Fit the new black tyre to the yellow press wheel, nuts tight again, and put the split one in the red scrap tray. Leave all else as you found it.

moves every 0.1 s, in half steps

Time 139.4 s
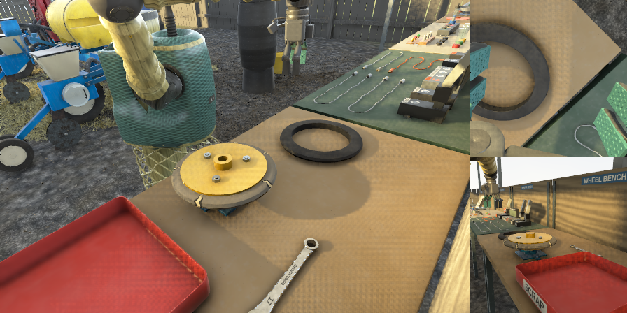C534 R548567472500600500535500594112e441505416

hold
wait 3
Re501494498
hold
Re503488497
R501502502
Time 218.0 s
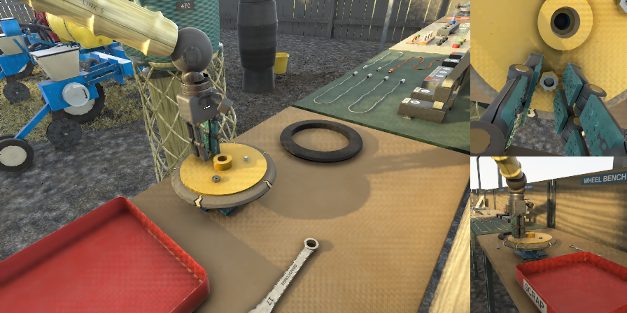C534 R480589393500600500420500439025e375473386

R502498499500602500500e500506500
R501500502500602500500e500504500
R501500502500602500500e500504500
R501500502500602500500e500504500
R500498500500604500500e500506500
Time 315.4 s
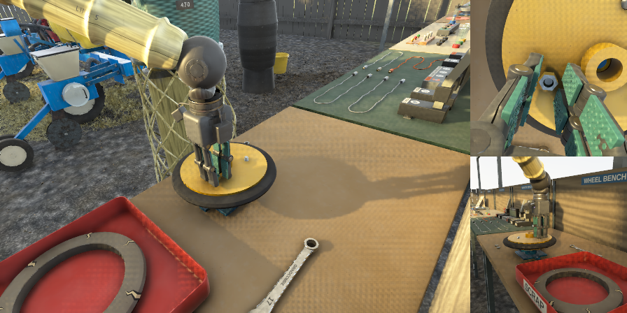C534 R488589369500600500565500576024e382477384

R501500502500398500500e494510500
R500498500500398500500
R500500500500398500500e500502500
R502500501500398500500e496510499
R502500501500396500500
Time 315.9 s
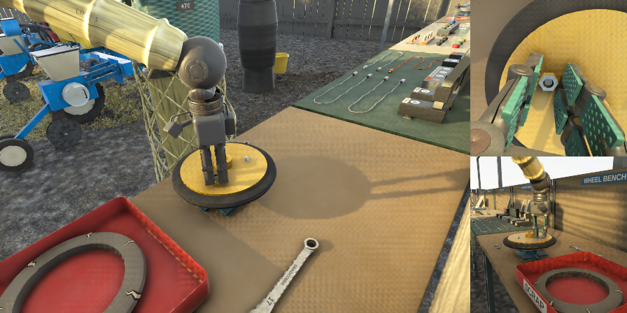C534 R488589369500600500476500597024e381479384

R500500500500396500500e500500500
R501500502500398500500e498506501
R501498502500398500500e494510500
R500498500500398500500
R500500500500398500500e500500500
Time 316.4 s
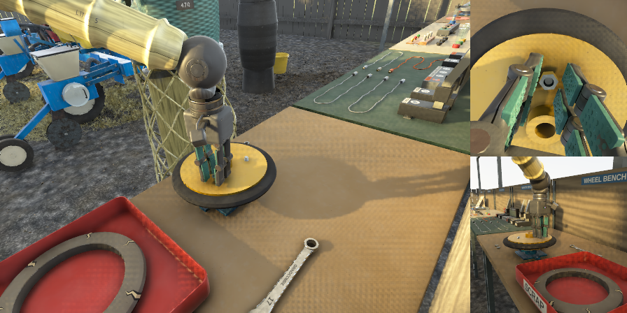C534 R488589369500600500407500536024e380479384

R502500501500398500500e500504500
R500500500500398500500e498504501
R500498500500398500500e498502501
R500500500500396500500e494508500
R500498500500398500500
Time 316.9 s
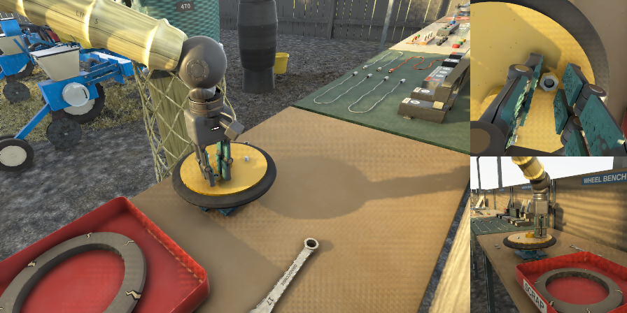C534 R488589369500600500417500444024e380481384

R501500502500418500500e502502499
R501500502500456500500
hold
R500500500
R501500502500502500476
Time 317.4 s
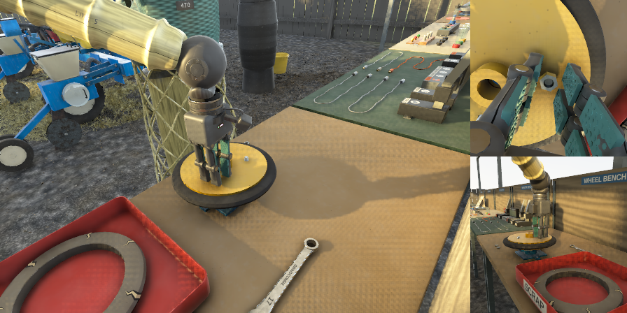C534 R488589369500600500444500417025e380481384

R501500502
hold
hold
hold
hold
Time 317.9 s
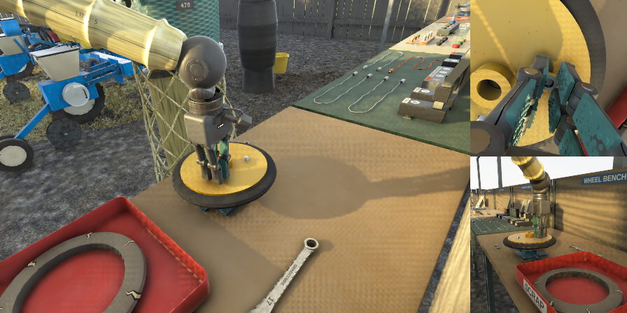C534 R488589369500600500444500417012e380481384

R500500500500518500500
R500500500500558500500e500500500
R500500500500590500500
R500500500500602500500e500500500
R500500500500602500500
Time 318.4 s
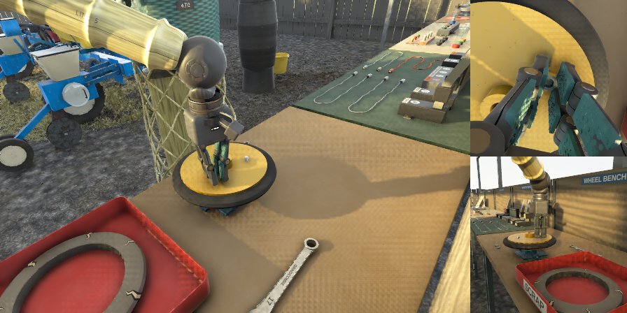C534 R488589369500600500408500461012e380480384

R500500500500602500500e500500500
R501500502500602500500
R501500502500604500500e500498500
R501500502500602500500
R500500500500602500500e500500500
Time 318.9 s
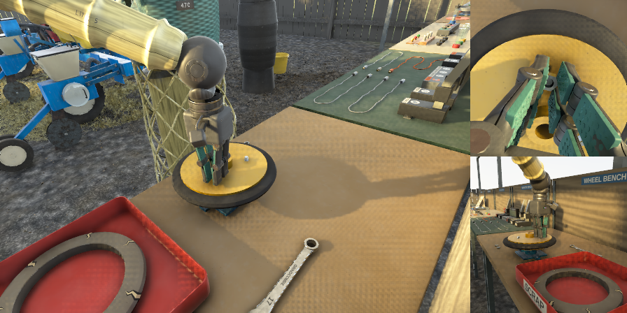C534 R488590369500600500415500553012e380479384

R500500500500602500500
R500500500500604500500e500500500
R501500502500604500500
R501500502500602500500e506496500
R501500502501602502500e502500499
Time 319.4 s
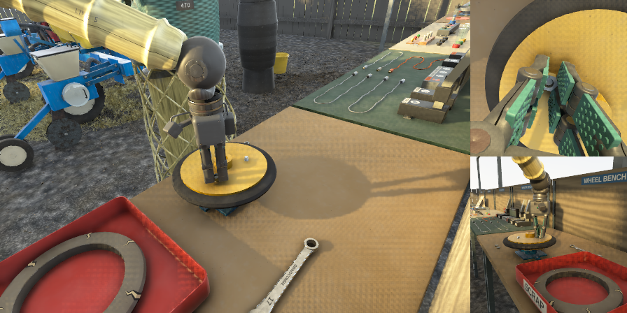C534 R488590369500600500495500600012e381478384

R501500502500602500500
R500500500500602500500e508494500
R500500500501602502500e506496500
R500500500501602502500e500500500
R500500500501602502500
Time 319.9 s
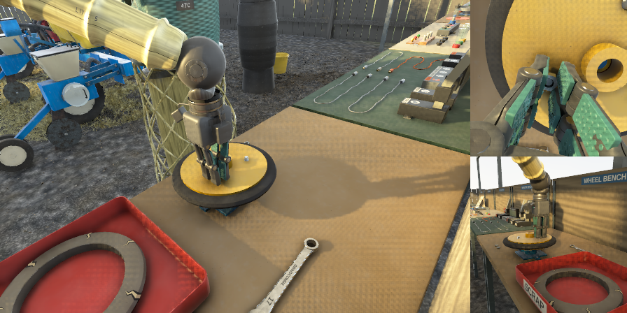C534 R488590369500600500579500562012e381477384

R500500500501604502500e506492500
R502500499501604502500e506494500
R500500500500602500500e506494500
R500500500500602500500e506494500
R500500500501602502500e502500499
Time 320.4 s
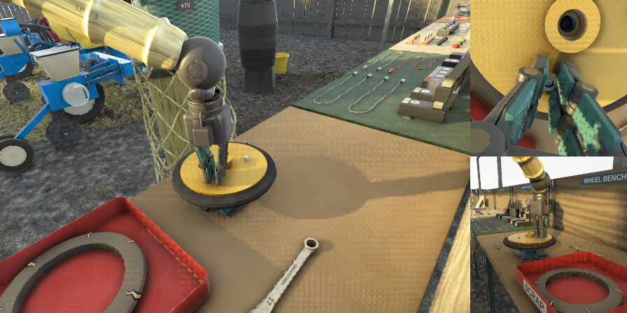C534 R488590369500600500596500471012e382475384

R500500500500602500500
R502500499500602500500e506492500
R502500499501594502500e506496500
R500500500500556500500
R500500500500520500500
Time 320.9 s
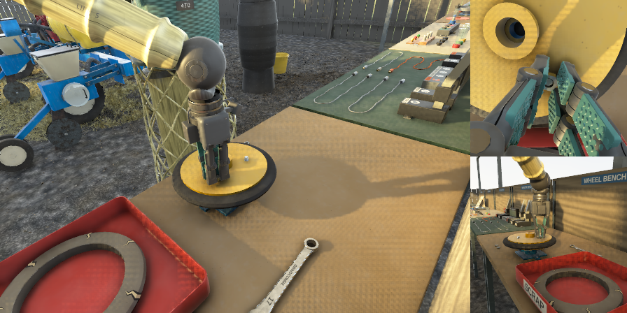C534 R488590369501600500545500411012e383474385

hold
hold
R500500500501498502512
hold
R501500502500500500500
